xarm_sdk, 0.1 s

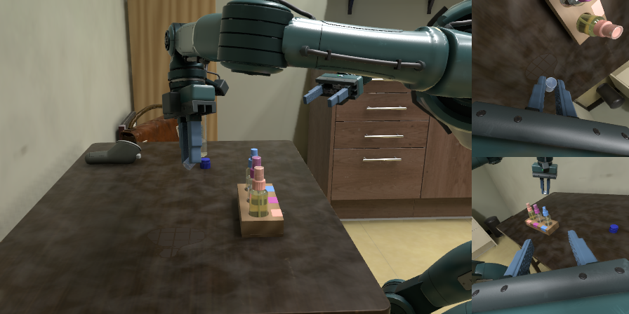R 400 -174 907, 23 94 -25, 97 -24 -1, 58. L 496 258 865, -18 25 -95, -86 43 28, 17. Base. Camera 51 946 1111, 44 -85 -29, -89 -46 0
right.set_servo_cartesian([399.5, -174.2, 906.6, -178.2, -75.6, 74.1])
right.set_gripper_position(450)
left.set_servo_cartesian([496.0, 257.6, 865.2, 163.7, 8.0, -118.9])
left.set_gripper_position(133)
base.move(0.0, 0.0, 0.0)

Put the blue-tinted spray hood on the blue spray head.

right.set_servo_cartesian([399.5, -174.1, 906.9, -178.3, -75.6, 74.3])
left.set_servo_cartesian([478.1, 204.3, 887.9, 162.5, -12.4, -123.9])
left.set_gripper_position(88)
base.move(0.1, -0.1, 0.0)
